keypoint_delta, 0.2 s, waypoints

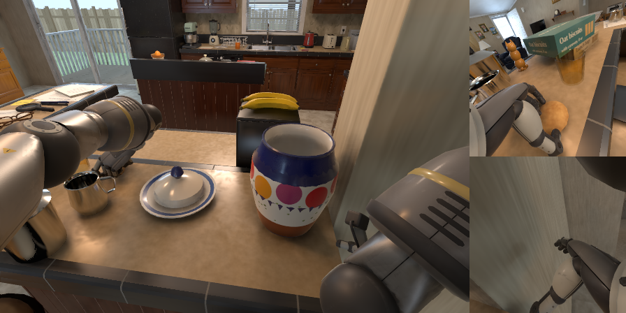R 252 351 252, 16 58 80, 98 0 -20, 81, tips 12 -31 89, 17 110 90, 3 111 91, -11 111 88, -26 105 70. L -349 411 552, -27 93 26, 69 0 73, 33, tips 13 -8 94, 13 -70 94, 6 -37 60, -8 -34 53, -18 -33 48. Camera 1525, 0 55 84, 100 0 0

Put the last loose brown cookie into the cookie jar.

R500500500t500500501i500500500m500500500r500500500l500500500 L500492500490500489510500511t499496500i500505499m500500498r500500498l500500498
